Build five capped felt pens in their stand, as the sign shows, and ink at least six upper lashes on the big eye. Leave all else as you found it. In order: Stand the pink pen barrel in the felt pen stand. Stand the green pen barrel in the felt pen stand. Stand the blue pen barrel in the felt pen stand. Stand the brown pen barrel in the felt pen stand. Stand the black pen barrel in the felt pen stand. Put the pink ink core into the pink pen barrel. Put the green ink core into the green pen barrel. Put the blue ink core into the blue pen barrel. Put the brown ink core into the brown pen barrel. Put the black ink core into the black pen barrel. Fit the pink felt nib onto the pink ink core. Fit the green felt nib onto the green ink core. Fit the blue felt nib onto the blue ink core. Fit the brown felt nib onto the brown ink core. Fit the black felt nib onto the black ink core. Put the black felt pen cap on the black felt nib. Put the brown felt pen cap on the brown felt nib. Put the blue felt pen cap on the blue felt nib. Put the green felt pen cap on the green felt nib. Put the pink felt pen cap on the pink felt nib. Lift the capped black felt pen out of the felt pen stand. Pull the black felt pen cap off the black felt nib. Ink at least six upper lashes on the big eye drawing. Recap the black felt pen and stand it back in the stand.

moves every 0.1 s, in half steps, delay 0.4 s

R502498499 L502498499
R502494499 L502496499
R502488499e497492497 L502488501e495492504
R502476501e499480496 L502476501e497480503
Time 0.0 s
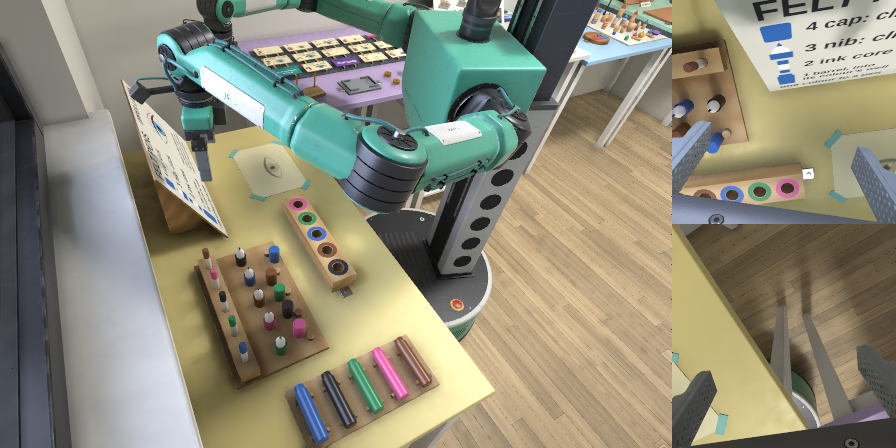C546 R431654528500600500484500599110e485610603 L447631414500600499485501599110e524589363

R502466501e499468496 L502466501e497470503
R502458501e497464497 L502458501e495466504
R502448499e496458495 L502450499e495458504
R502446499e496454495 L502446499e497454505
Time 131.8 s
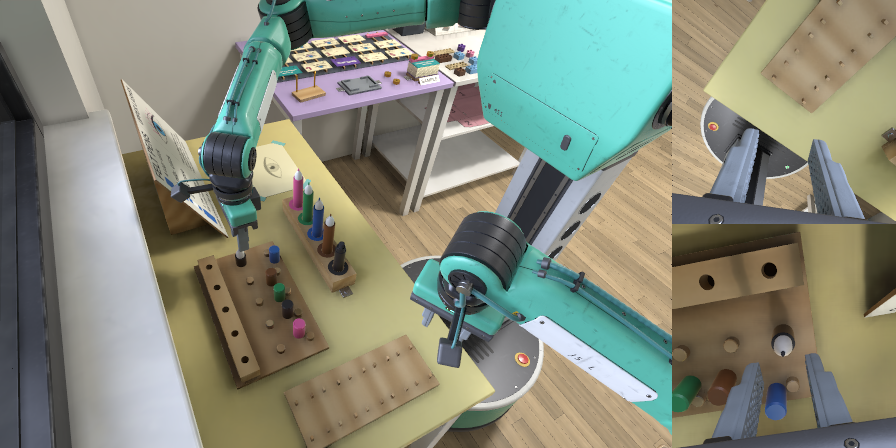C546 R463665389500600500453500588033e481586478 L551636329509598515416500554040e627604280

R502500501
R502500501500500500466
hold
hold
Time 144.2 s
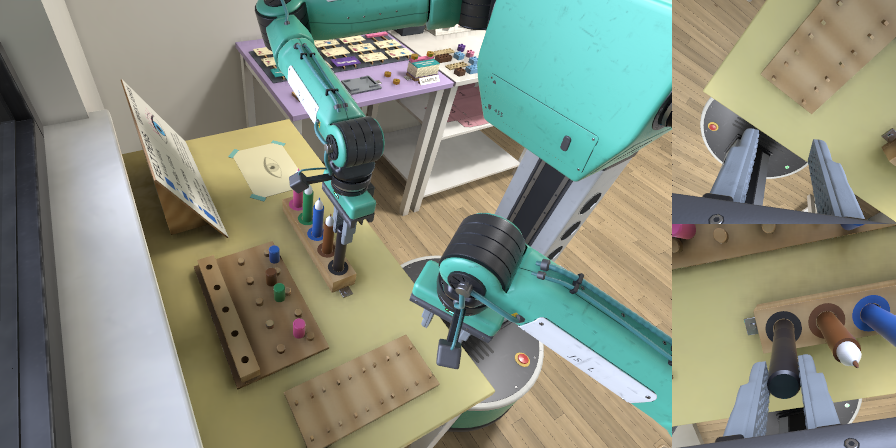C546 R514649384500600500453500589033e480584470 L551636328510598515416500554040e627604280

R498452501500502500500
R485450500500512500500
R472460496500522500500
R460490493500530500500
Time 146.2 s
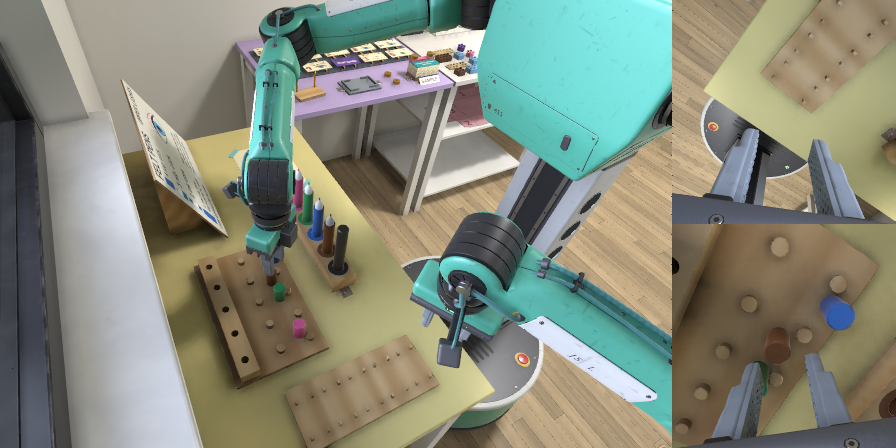C546 R481668378500600500537500593033e482592470 L551636328509598515416500554040e627604280

R496518499
R493536498
R496544499
R499540502
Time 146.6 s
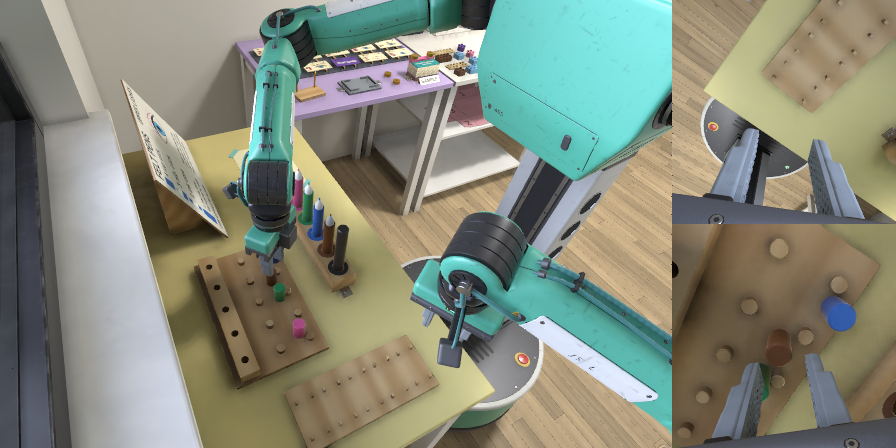C546 R481668378500600500538500592033e482592469 L551636328509598515416500554040e627604280

R502524501
R502508501
hold
R501498502500500500466
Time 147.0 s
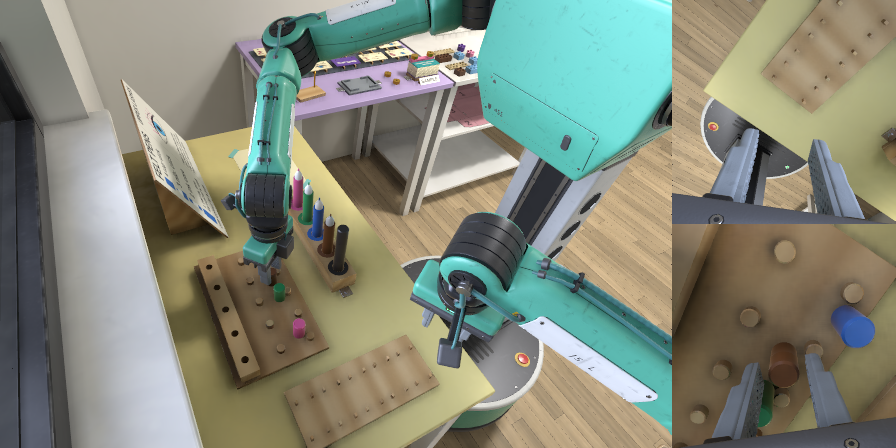C546 R480676377500600500538500592033e484596468 L551636328510598515416500554040e627604280

hold
hold
hold
R501494502
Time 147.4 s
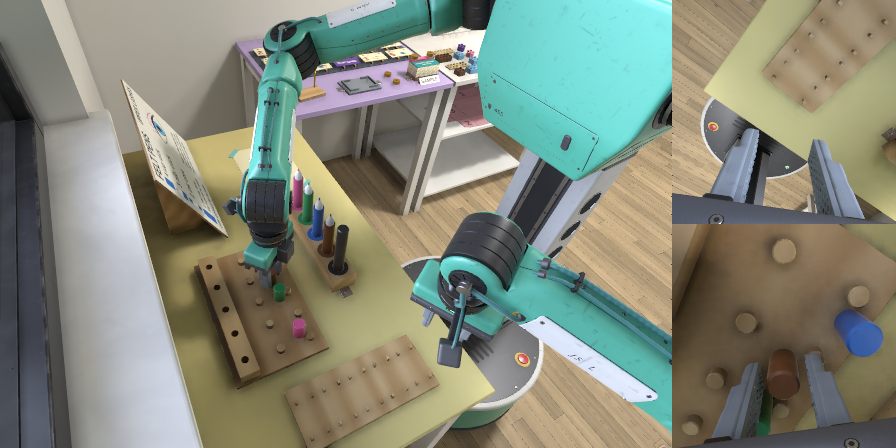C546 R480678378500600500538500592033e484598468 L551636328509598515416500554040e627604280

R501474502
R502450501e490472501
R505424503500496500500
R511412507500492500500
R521414515500482500500
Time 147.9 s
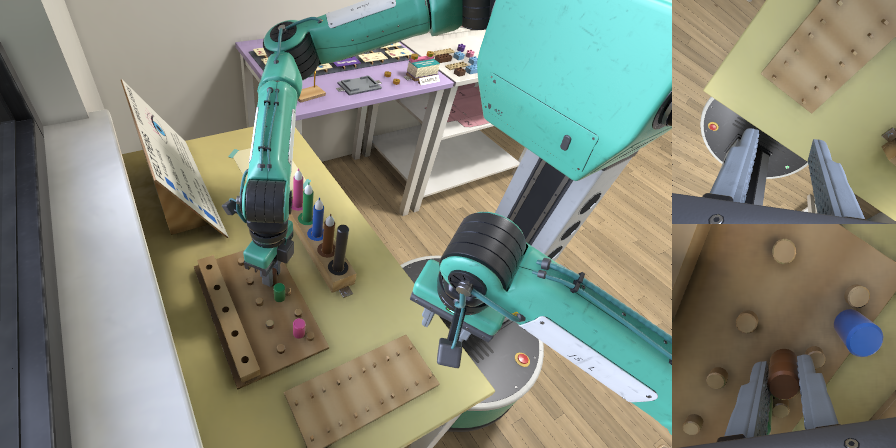C546 R480678378500600500538500593022e484598468 L551636328509598515416500554040e627604280

R533426521500472500500
R539440526500466500500
R542454527502464499500e493470519
R539462526502464499500
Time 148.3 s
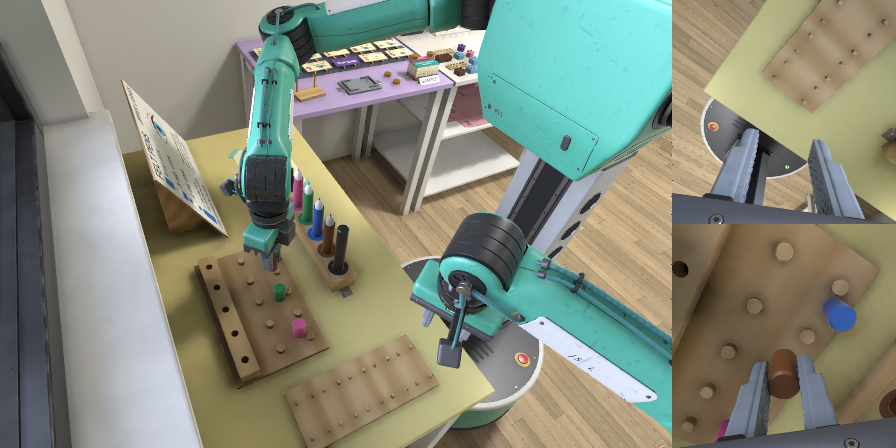C546 R481663378500600500535500594022e482590470 L551636328509598515416500554040e627604280

R539466526500466500500
R541470525500466500500
R541472525500466500500
R541476525502464499500
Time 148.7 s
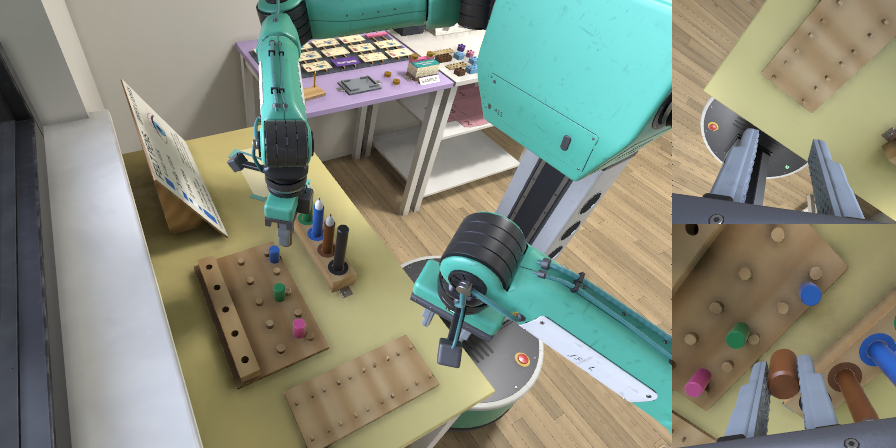C546 R489650383499600500512500599022e480583476 L551636329509598515416500554040e627604280

R539478526501464498500
R539480526499466498500
R537482525500468500500
R531486520500474500500
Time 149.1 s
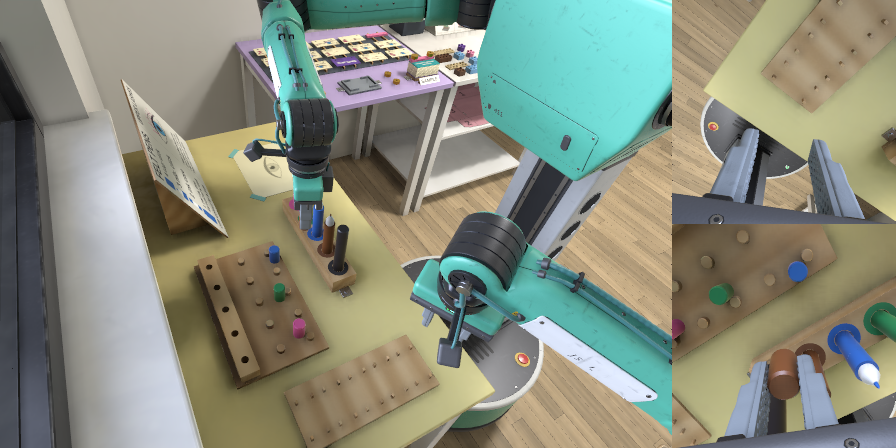C546 R497644388499600500486500599022e479580480 L551636328510598515416500554040e627604280

R523490514500482500500
R512496507
R505498503500498500500
hold
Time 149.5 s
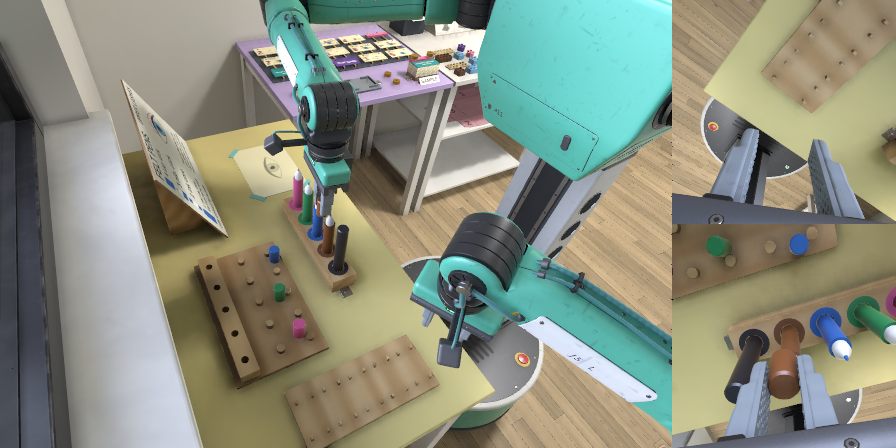C546 R505640393500600500461500592022e479578483 L551636329510598515416500554040e627604280

hold
R503512503
R506528505e501508498
R506534505
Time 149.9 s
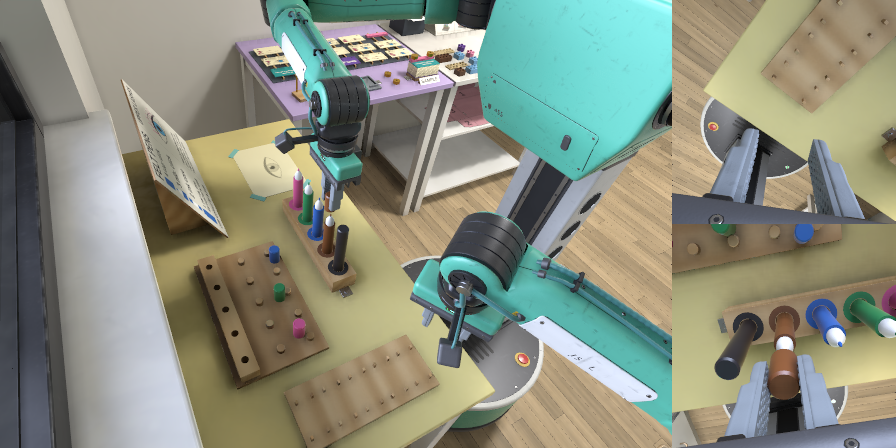C546 R508639395500600500454500589022e479578484 L551636328510598515416500554040e627604280

R503532503
R501532502
R501532502
R502530501
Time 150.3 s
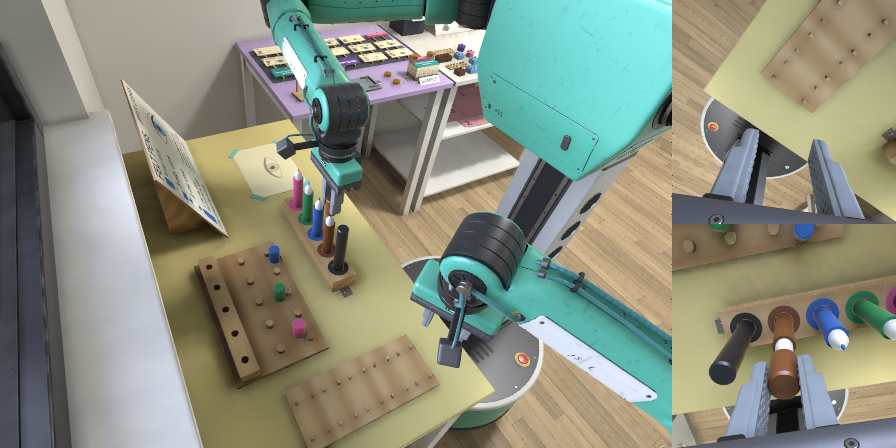C546 R508643396500600500454500589022e479579484 L551636329509598515416500554040e627604280

R502524501
R501522502
hold
hold
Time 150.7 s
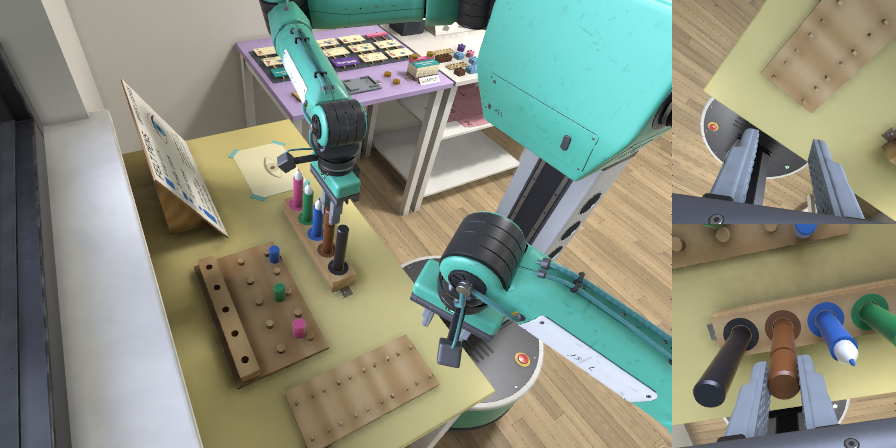C546 R508649396500600500454500589022e480582484 L551636329509598515416500554040e627604280

R501520504
hold
hold
hold
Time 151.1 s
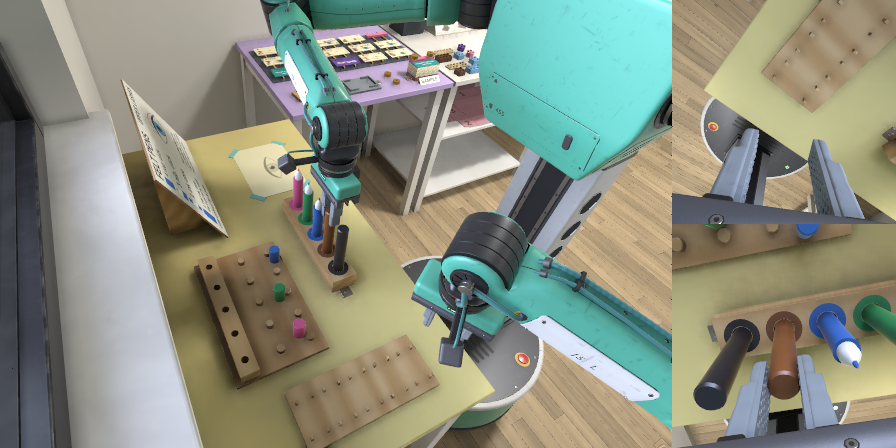C546 R508650395500600500454500589022e480583483 L551636329509598515416500554040e627604280

hold
R501508504
R501496504500500500512
R501494502
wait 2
R503492503
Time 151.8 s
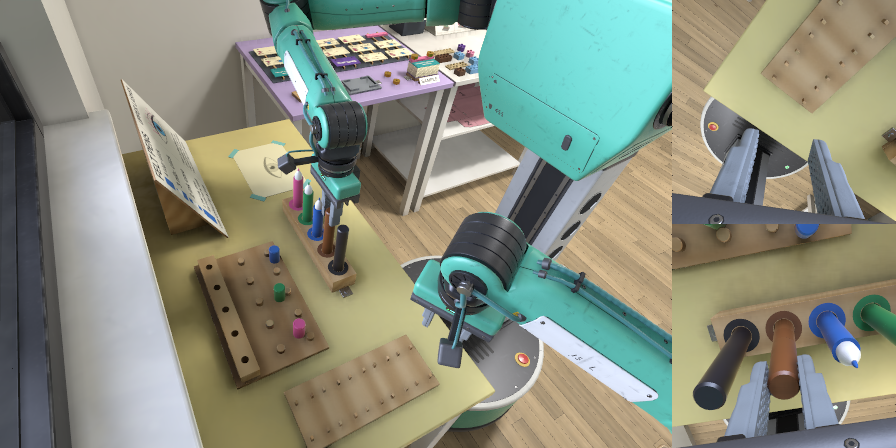C546 R508650396500600500454500589022e480583484 L551636328509598515416500554040e627604280

R501474502
R496456501
R479450498
R460460497e496470507
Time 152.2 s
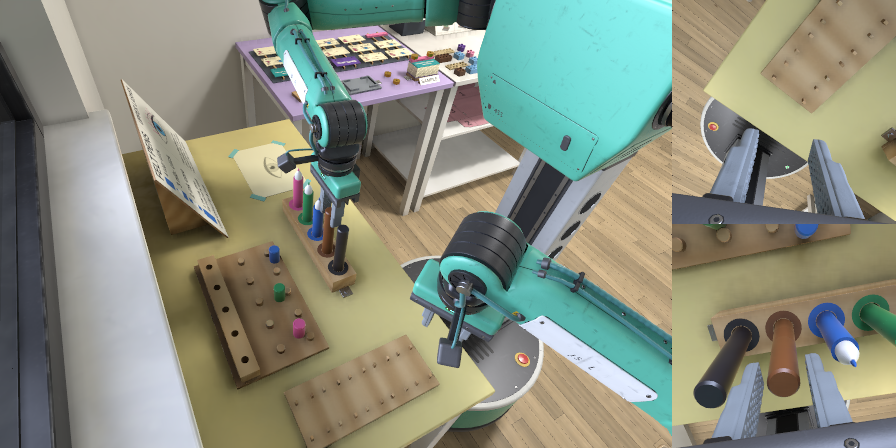C546 R508649396500600500454500589034e480583484 L551636328509598515416500554040e627604280

R440498495
R430542496
R434572497
R441582497
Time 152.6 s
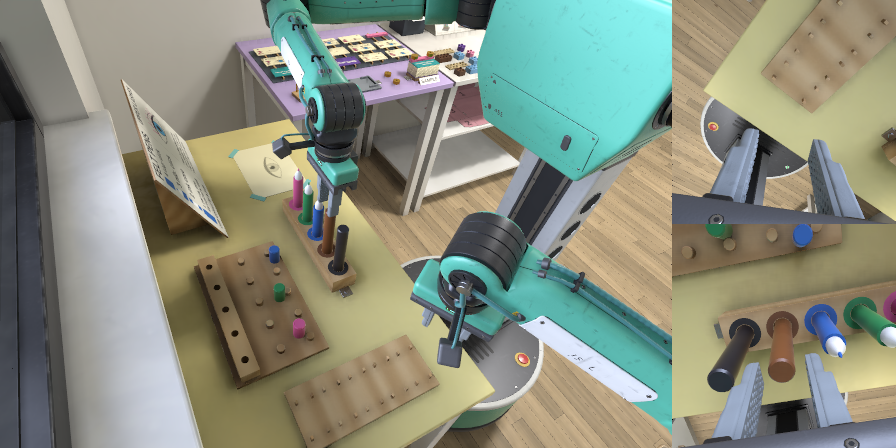C546 R505641395500600499454500589034e480579485 L551636328509598515416500554040e627604280

R448584495
R455578497
R466564498e504524486
R477546499
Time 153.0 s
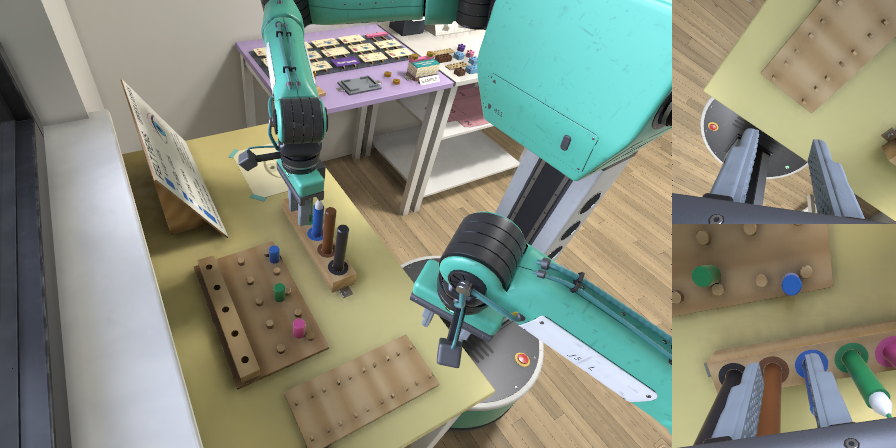C546 R491650394500600500454500589034e480580486 L551636328510598515416500554040e627604280

R489522499
hold
R502498501
hold
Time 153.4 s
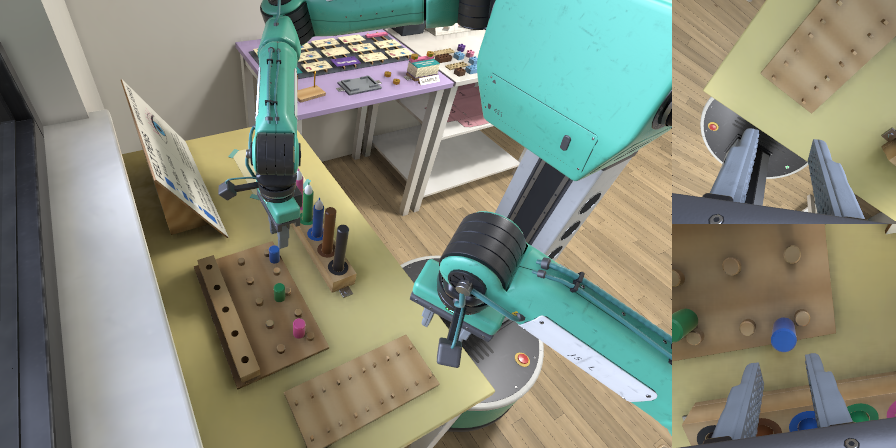C546 R482666393500600500454500589034e481587484 L551636329509598515416500554040e627604280

R501500502500498500500
R498504501500490500500
R498510499500482500500
R498518499500478500500
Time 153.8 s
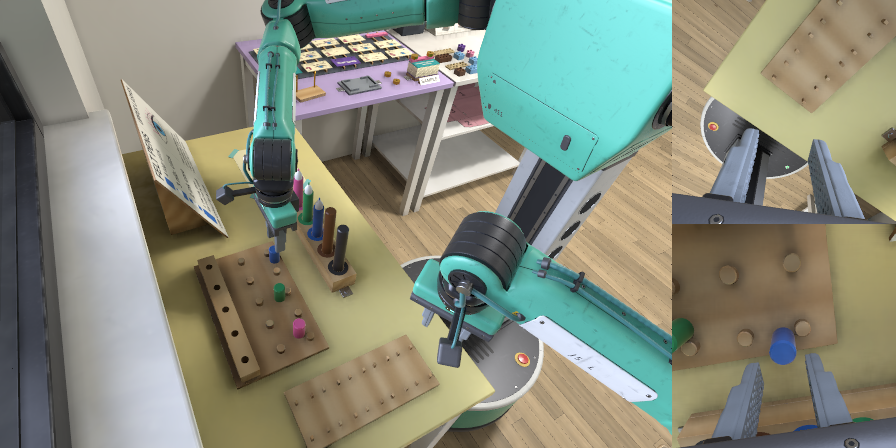C546 R481668393500600500454500589034e481588484 L551636329509598515416500554040e627604280

R498528499500478500500
R499536498500486500500
R500538500
R501524502
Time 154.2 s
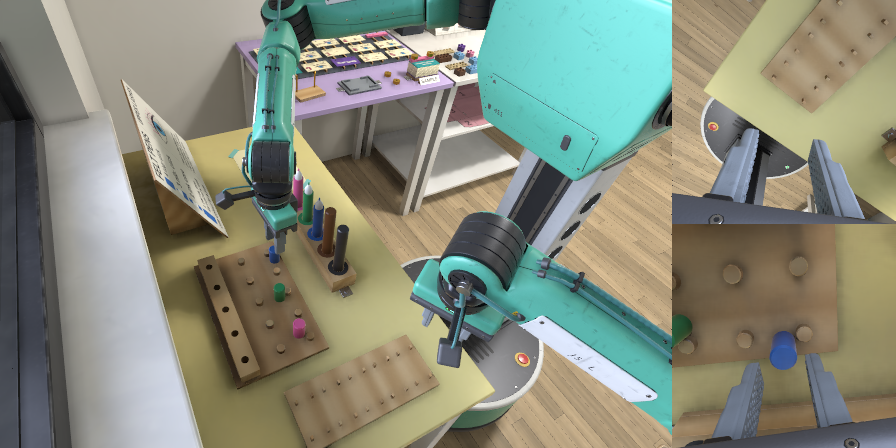C546 R480670393500600500446500584034e481588483 L551636328510598515416500554040e627604280

R502510501
hold
hold
R501498502500500500466
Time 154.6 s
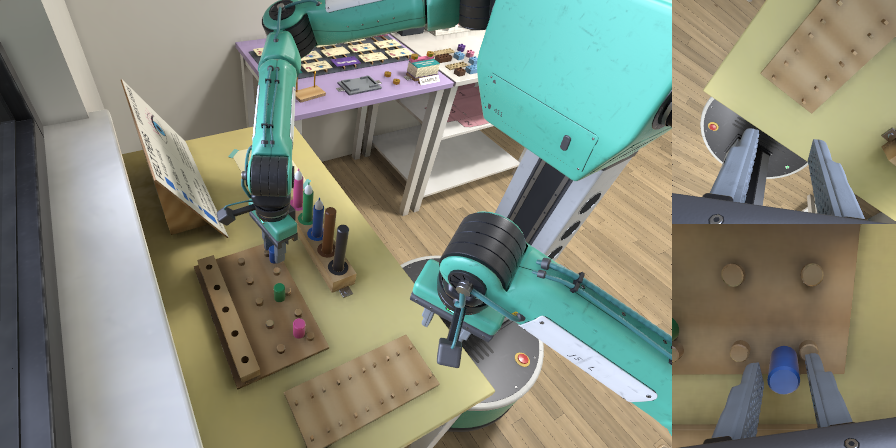C546 R480678393500600500439500579034e482592481 L551636328510598515416500554040e627604280

hold
hold
hold
R500494500
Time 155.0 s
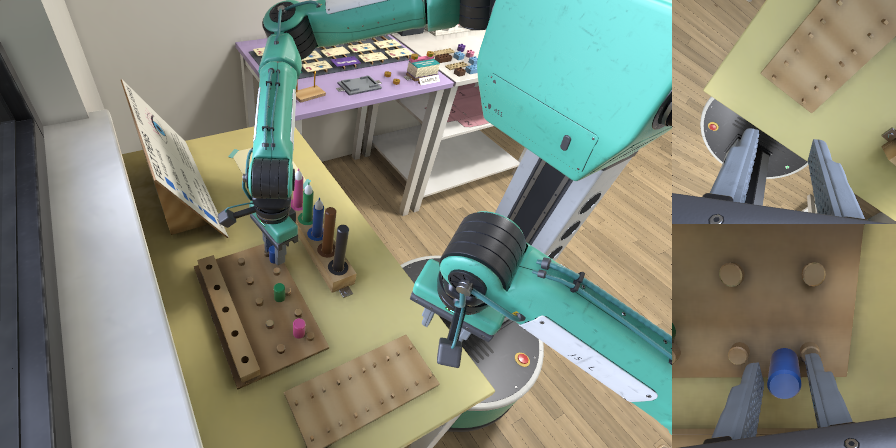C546 R480678393500600500439500579032e483593481 L551636329509598515416500554040e627604280

R500476500
R502452501e492474502
R505428503e490460507
R508412506500502500500
R520408513500504500500
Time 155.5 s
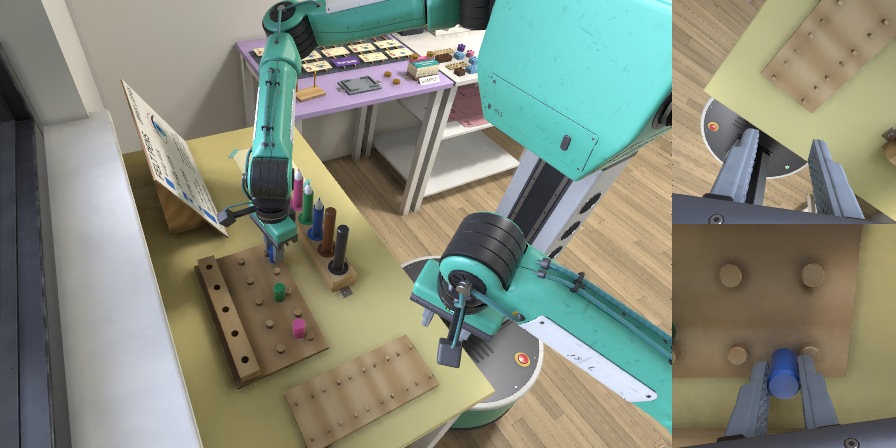C546 R480677393500600500439500579022e483593481 L551636328510598515416500554040e627604280

R533412521500508500500
R546420530500510500500
R557430537502512499500
R564440541502514499500e501474531
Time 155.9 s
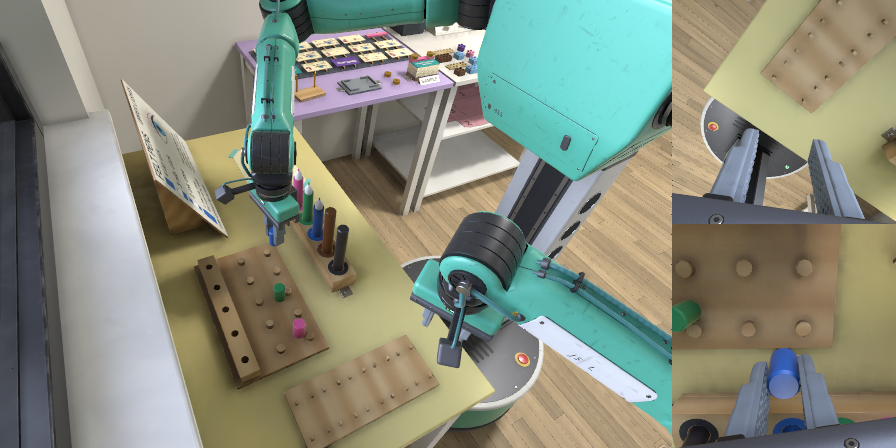C546 R481662393500600500440500580022e481585484 L551636328509598515416500554040e627604280

R564450541499514498500e503476530
R554464534499512498500
R539478526502510499500
R520488513
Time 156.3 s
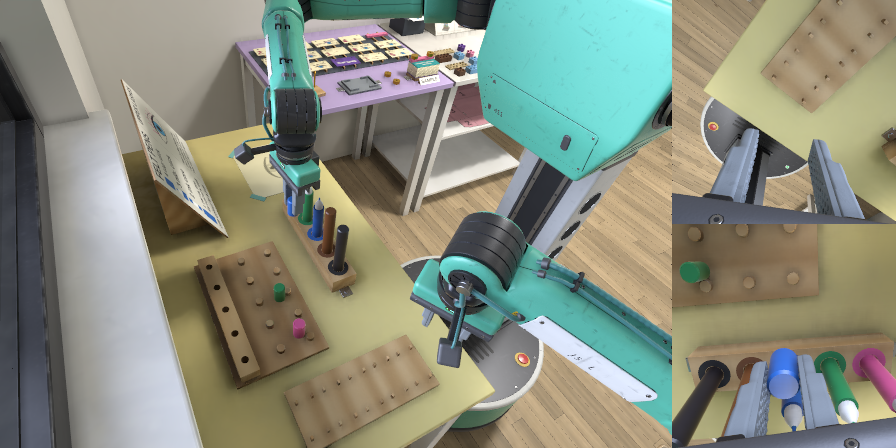C546 R491645400499600500446500584022e480579491 L551636329510598515416500554040e627604280

R507496504
hold
hold
R505514503
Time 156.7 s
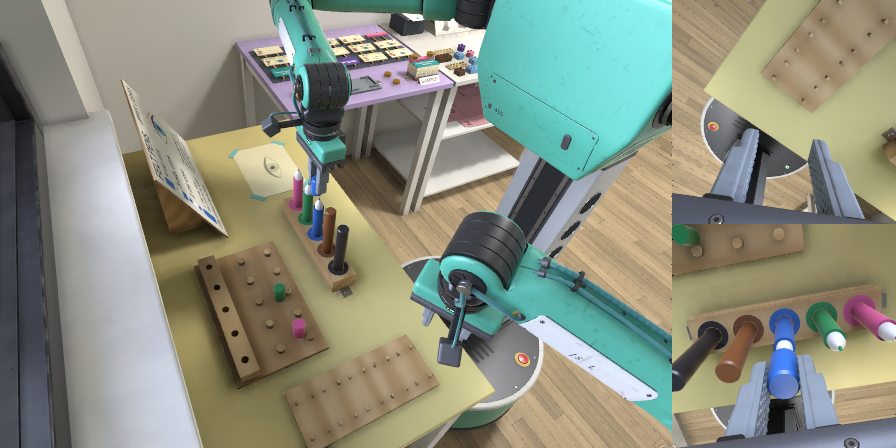C546 R501638407500600500453500588022e481575497 L551636329510598515416500554040e627604280

R507528504
R507534502
R502534501
R502534501
R502532501498500501500
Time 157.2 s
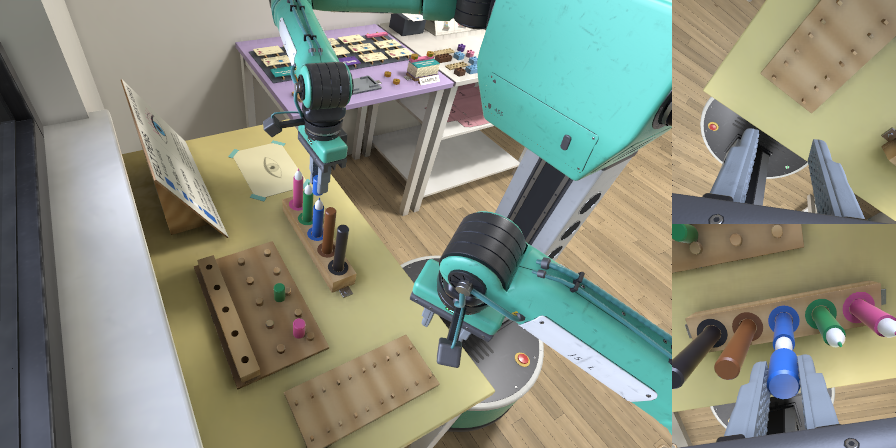C546 R502640407500600500453500588022e481575497 L551636329509598515416500554040e627604280

R502530501
R501524502
R501524504
R501524504
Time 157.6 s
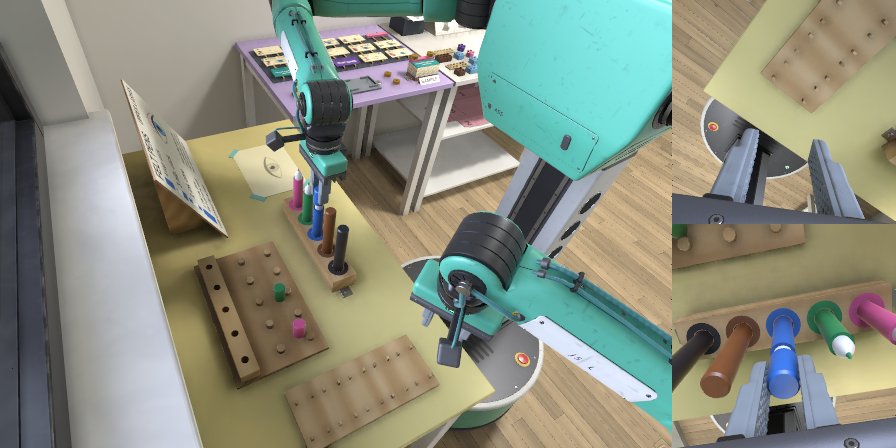C546 R502647407500600500453500588022e482579497 L551636329509598515416500554040e627604280

hold
hold
R501508504
R501496504501500498512
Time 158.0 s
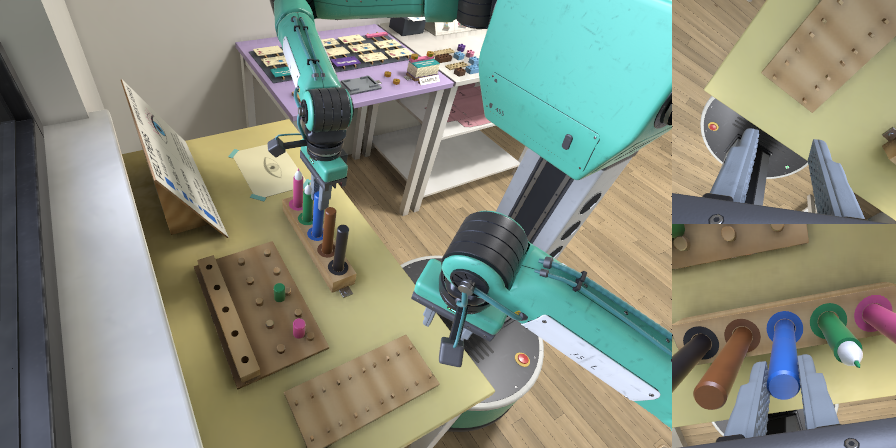C546 R503650407499600499453500588022e482581497 L551636329509598515416500554040e627604280

R501492504
R502492501
hold
R502494501
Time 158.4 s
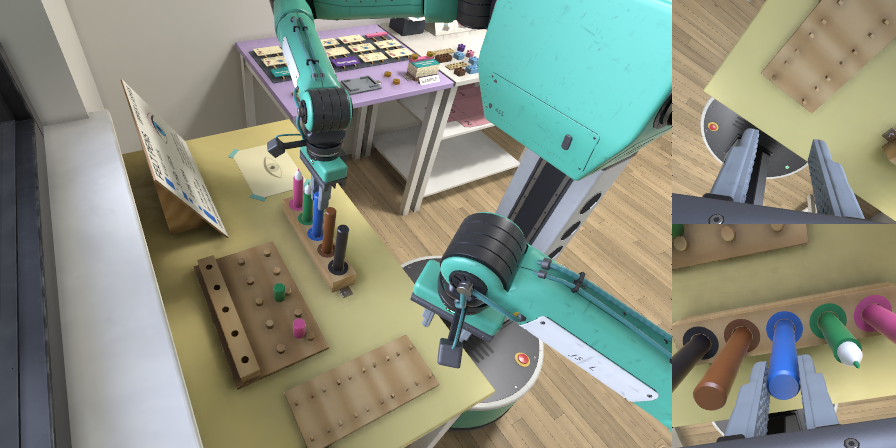C546 R502650407500600500453500588023e482581497 L551636328510598515416500554040e627604280

R502476501e497484497
R499458498e495476497
R492450481e492474481
R485456463e491484463
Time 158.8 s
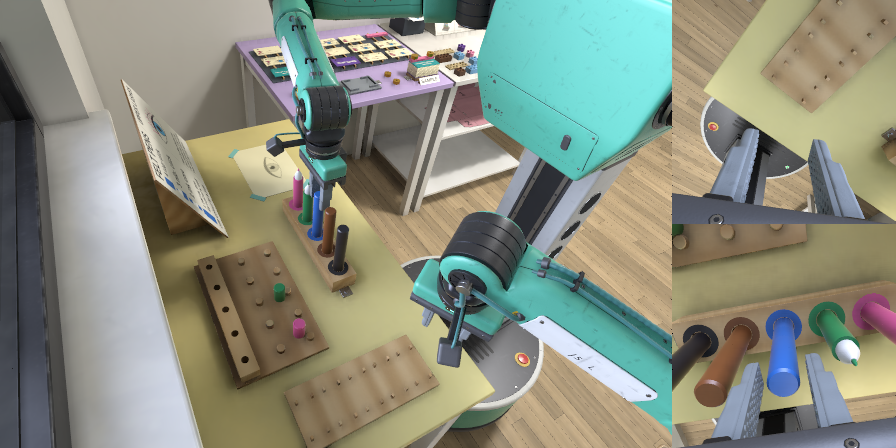C546 R503649407500600500453500588034e482581497 L551636329509598515416500554040e627604280

R477492442e490502447
R471530429e493520433
R470552426e497530426
R470558428e501530425
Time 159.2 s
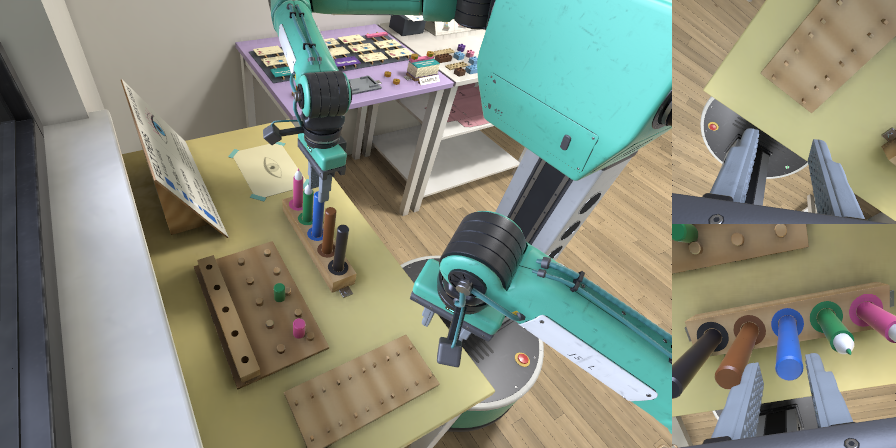C546 R501641404500600500453500588034e481576496 L551636329509598515416500554040e627604280

R473562431499500502500
R474564433
R474566439
R475562443
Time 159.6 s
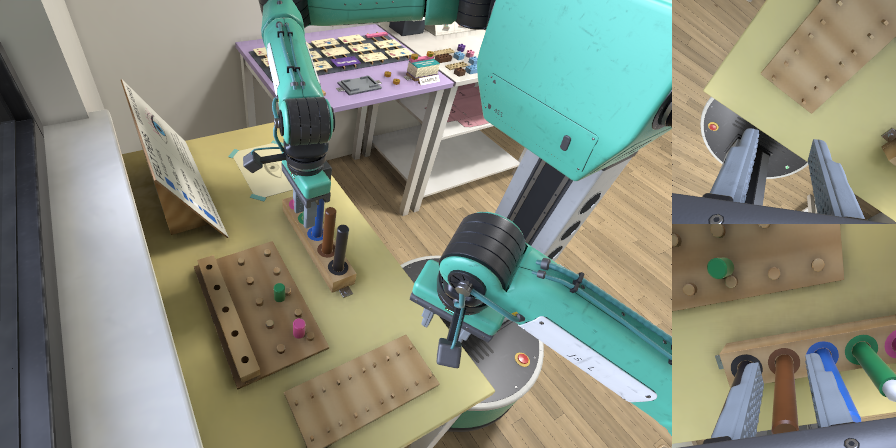C546 R495648389501600501453500588034e479579482 L551636328510598515416500554040e627604280

R481550456
R486536469
R493518483
hold
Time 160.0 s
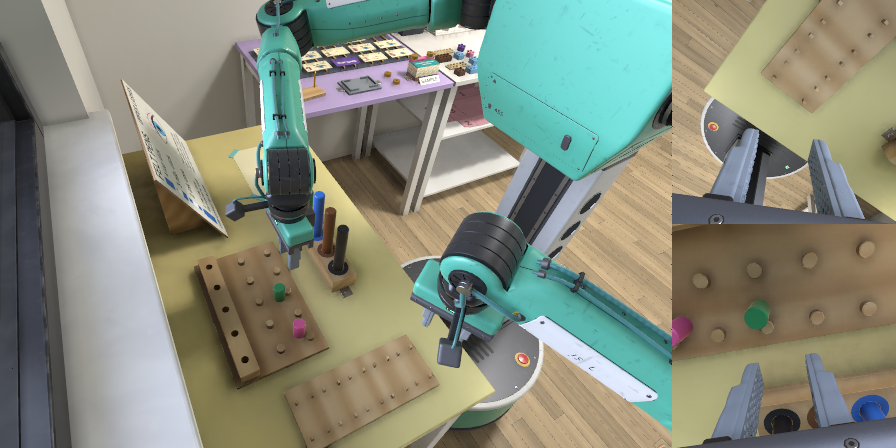C546 R489661375500600501453500589034e481586467 L551636328509598515416500554040e627604280

hold
hold
R498518501
R496538499e507516488
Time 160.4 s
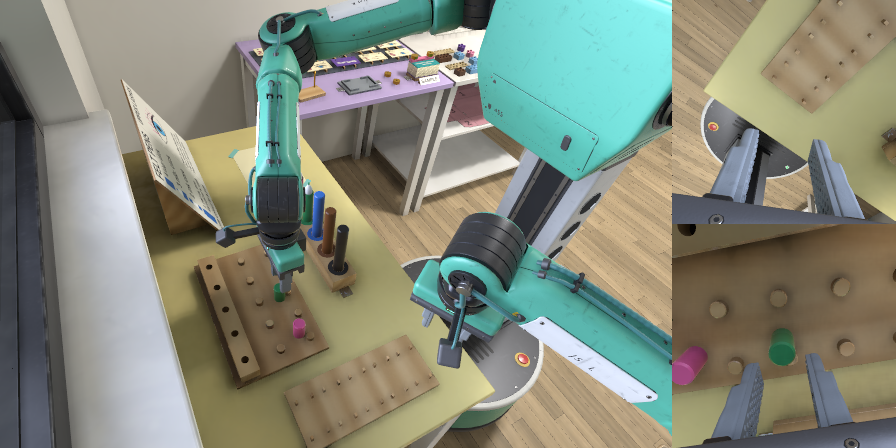C546 R486668369500600500453500588034e483591460 L551636328509598515416500554040e627604280

R498546499e508518485
R500540500
R501524502
R501508502
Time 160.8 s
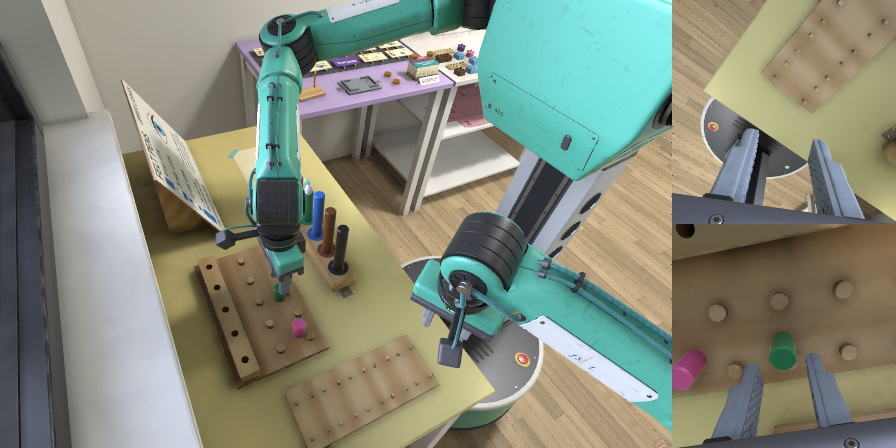C546 R486671368500600500453500589034e483592459 L551636328509598515416500554040e627604280

hold
R502498501500500500466
hold
hold
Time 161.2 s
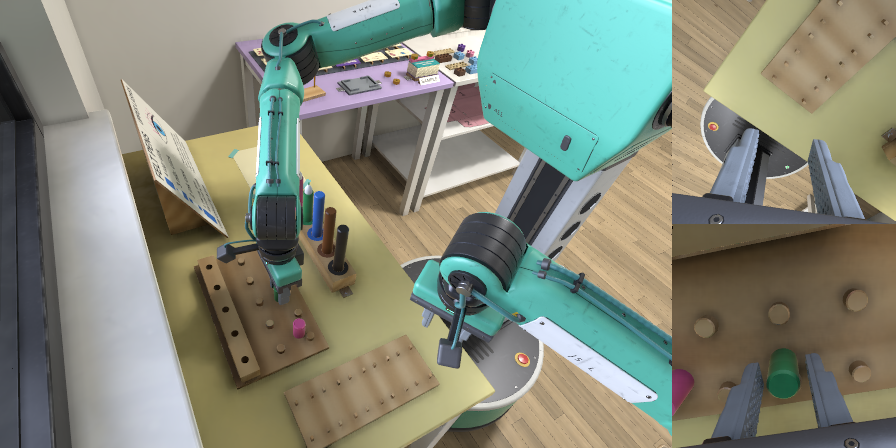C546 R485678368500600500453500588034e485595458 L551636328509598515416500554040e627604280

hold
R501494502
R501472502
R501444504
